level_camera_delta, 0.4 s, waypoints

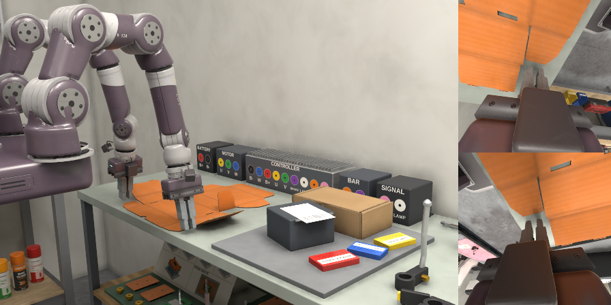R -121 441 1228, 12 98 -14, 84 -2 54, 10. L -340 441 1517, -10 98 15, -76 2 -65, 10. Base. Camera 464, -1 21 98, 100 3 0

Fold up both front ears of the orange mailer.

R493511509498501498500 L507512491503499501501 B500500500
